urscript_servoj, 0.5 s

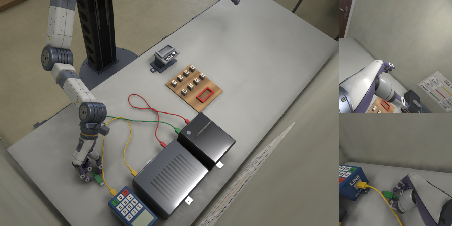R joints 25 37 2 75 -4 -67 100, 632 -612 14, 61 -5 -79, -8 -100 0, 13, tips 16 27 124, 16 66 125, 6 43 74, -10 40 66, -21 39 59. L joints 59 23 -36 131 14 -100 124, 559 67 378, 65 -69 -30, -72 -70 5, 96, tips 15 12 123, 21 -106 124, 4 -106 125, -13 -107 122, -28 -104 102. Torso joints 640. Camera 931 -726 978, -26 44 -86, 73 67 13
servoj([0.4317, 0.6373, 0.0364, 1.3077, -0.0619, -1.1679, 1.7463]) # right
rq_move(220) # right
set_thumb([0.016, 0.027, 0.124]) # right
set_index([0.016, 0.066, 0.125]) # right
set_middle([0.006, 0.043, 0.074]) # right
set_ring([-0.010, 0.040, 0.066]) # right
set_little([-0.021, 0.039, 0.059]) # right
servoj([1.0252, 0.3955, -0.6273, 2.2847, 0.2524, -1.7370, 2.1611]) # left
rq_move(0) # left
set_thumb([0.015, 0.012, 0.123]) # left
set_index([0.021, -0.106, 0.124]) # left
set_middle([0.004, -0.106, 0.125]) # left
set_ring([-0.013, -0.107, 0.122]) # left
set_little([-0.028, -0.104, 0.102]) # left
set_torso([0.640])

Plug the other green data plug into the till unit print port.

servoj([0.4795, 0.6220, 0.0173, 1.2473, -0.0783, -1.1455, 1.7440]) # right
rq_move(208) # right
set_thumb([0.015, 0.024, 0.124]) # right
set_index([0.015, 0.069, 0.126]) # right
set_middle([0.006, 0.043, 0.075]) # right
set_little([-0.021, 0.039, 0.060]) # right
servoj([1.0249, 0.3954, -0.6278, 2.2837, 0.2523, -1.7359, 2.1610]) # left
